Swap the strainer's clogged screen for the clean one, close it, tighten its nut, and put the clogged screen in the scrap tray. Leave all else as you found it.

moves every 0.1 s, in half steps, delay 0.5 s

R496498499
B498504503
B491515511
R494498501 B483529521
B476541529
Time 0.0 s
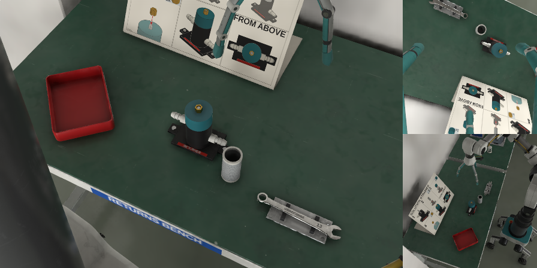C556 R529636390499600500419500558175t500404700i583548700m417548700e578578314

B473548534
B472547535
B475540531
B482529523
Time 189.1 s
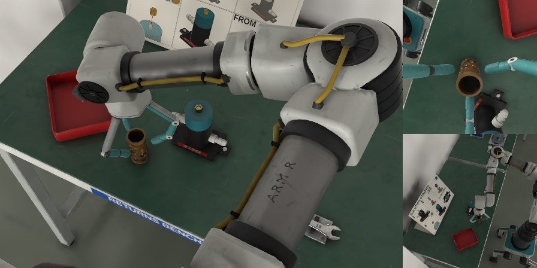C556 R468706382500600500551500586055t500466677i529517677m470517677e542603339

Rt500504498i497499498m503498498
Rt500505500i496498500m504497500
Rt500505500i496498500
Rt500505500i496498500m504498500
Rt500500501i496497500m501500500
Rt500502499i498498499m503499499
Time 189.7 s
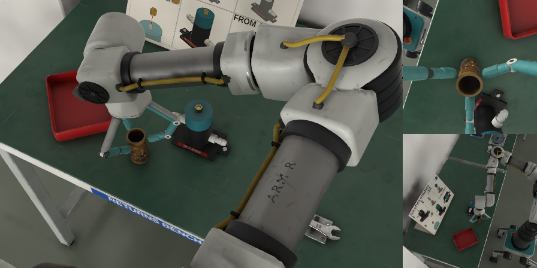C556 R468706382500600500551500586044t500471667i525514667m475514667e542603339

Rt500505497i494496497m506496497
Rt500508495i492496495m509495495
Rt500505497i494497497m507496497
R499490499
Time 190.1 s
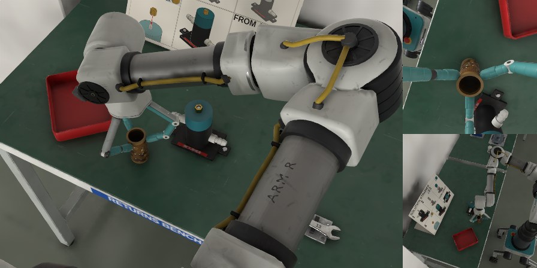C556 R467706382500600500551500586035t500477668i521512668m479512668e542603339

R499476499i494496497
R492456503t500505498m507496497
R483436512i493496497
R464428529
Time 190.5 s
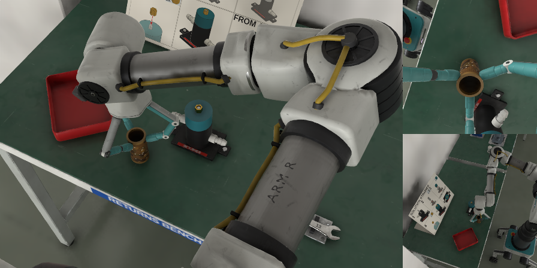C556 R468706382500600500551500586033t500478666i520512667m480511667e542603339

R440430551
R418442568m508495496e420482543
R404458580i492496496e402492550
R400472584t500506498e392504552
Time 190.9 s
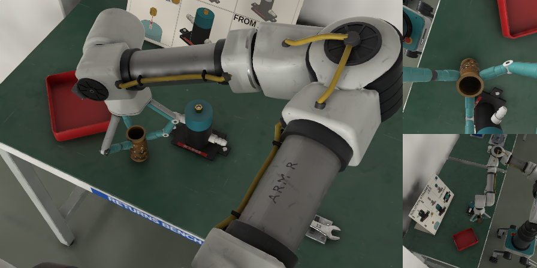C556 R468704382500600500551500586033t500478666i520512667m480511667e542601338

R400484584e388518550
R405494581i492495496e395526543
R414502572t500506497m509495496e398530537
R428510561e413526527
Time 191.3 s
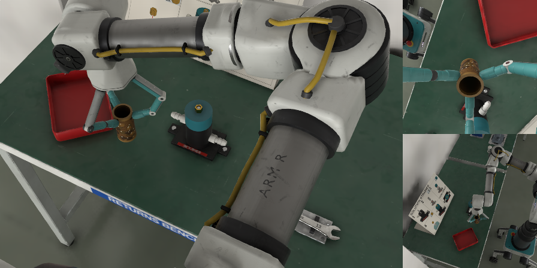C556 R458692390500600500551500586033t500478666i520512667m480511667e530596344

R439516549e424528521
R457522536t500507497i491495496
R474524522
R486522509
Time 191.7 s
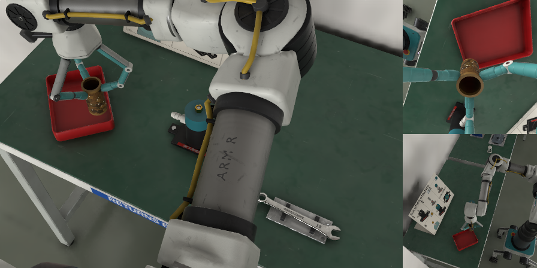C556 R444689403500600499551501586033t500478667i520512667m480511667e516598350

R494514500
hold
hold
hold
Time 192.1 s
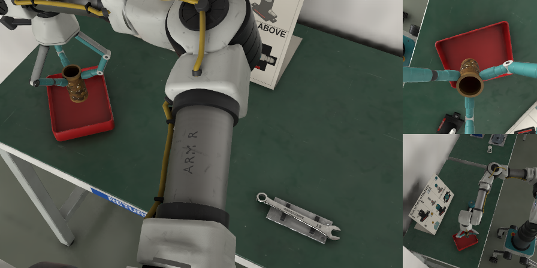C556 R433692412500600499551501586032t500478666i520512666m480511667e501604354

hold
hold
R501498499
hold
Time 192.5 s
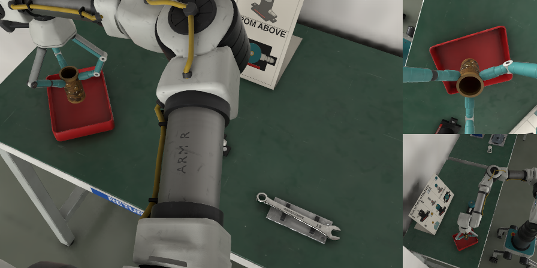C556 R432695413500600500550500586032t500478666i520512666m480511667e501605354

hold
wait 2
R499512499
R499524499
R497538497
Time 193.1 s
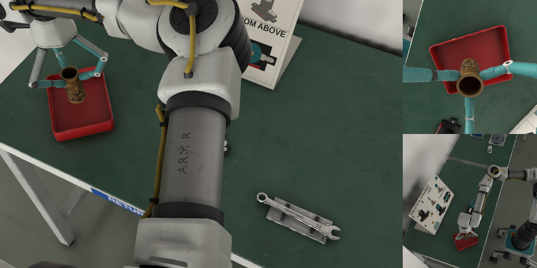C556 R432695413500600500551500586032t500478666i520512666m480511667e501605354

R497542497
R497540497
R499536499
R499528499
R499520499
